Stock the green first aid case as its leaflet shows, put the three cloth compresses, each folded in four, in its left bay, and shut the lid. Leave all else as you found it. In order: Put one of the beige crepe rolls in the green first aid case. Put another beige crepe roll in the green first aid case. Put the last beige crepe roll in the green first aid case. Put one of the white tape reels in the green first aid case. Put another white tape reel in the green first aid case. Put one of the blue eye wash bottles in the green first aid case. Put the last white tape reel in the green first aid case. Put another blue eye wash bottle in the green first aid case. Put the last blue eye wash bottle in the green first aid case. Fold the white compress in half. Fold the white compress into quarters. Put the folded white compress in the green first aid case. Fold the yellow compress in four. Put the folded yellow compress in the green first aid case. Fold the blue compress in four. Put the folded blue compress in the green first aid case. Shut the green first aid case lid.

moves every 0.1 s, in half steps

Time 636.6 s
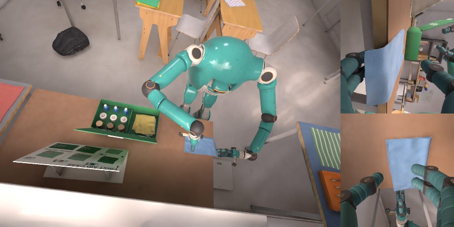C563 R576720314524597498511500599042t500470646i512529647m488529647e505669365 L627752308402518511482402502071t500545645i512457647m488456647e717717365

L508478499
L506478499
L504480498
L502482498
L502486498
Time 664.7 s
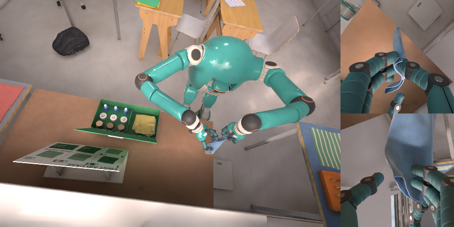C563 R595694306575557466541500591037t500472646i512527647m488527647e496670376 L610684315511599508556500417000t500509646i512495647m488494648e673627335

Rt500505500i500494500
Rt500505500i500494500m500494500
Rt500505500i500494500m500494500
Rt500505500i500494500m500494500
Rt500505500i500494500m500494500
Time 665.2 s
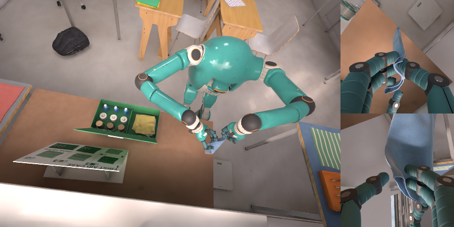C563 R595694306575557466541500591021t500480645i512518647m488518647e495670376 L610684315511599508556500417000t500509646i512495647m488494648e673627335

Rt500505500i500494500m500494500
Rt500505500i500494500m500494500
Rt500505500i500494500m500494500
Rt500505500i500494500m500494500
Rt500505500i500494500m500494500
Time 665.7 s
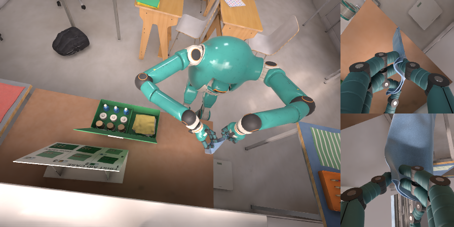C563 R595694306575557466541500591006t500487646i512509647m488510647e495670376 L610684315511599508556500417000t500509646i512495647m488494648e673627335

Rt500505500i500494500m500494500
Rt500505500i500494499m500494499
Rt500505500i500494499m500493499
Rt500506499i500494499m500493499
Rt500504498i500497498m500496498
Rt500508497i500493497m500493497
